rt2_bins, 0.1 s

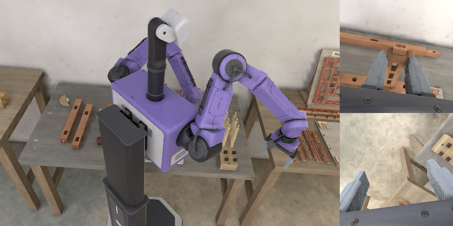R 353 -414 390, 0 0 -100, 0 100 0, 94. L 501 199 275, 61 62 -49, 71 -70 0, 31. Base. Camera -478 -581 1276, 52 49 -69, 73 -68 7

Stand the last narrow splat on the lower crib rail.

0 128 128 128 128 128 128 0 128 128 127 127 128 128 141 128 128 128
